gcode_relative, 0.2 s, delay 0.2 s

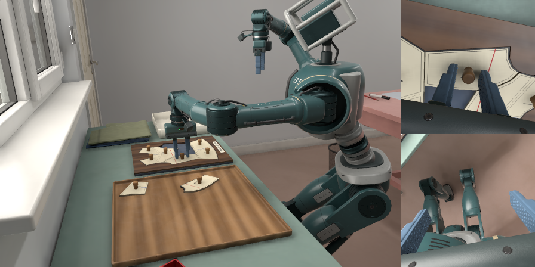R 281 -178 294, 0 0 -100, 0 -100 0, 110. L 519 180 32, 1 -1 -100, 89 46 0, 30. Base. Camera 90 1295 495, 29 -91 -31, -96 -29 -5

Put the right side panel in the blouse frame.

T2 G91 G1 X-8.2 Y16.7 Z25.4 A0.0 B0.0 C0.0 S42.0
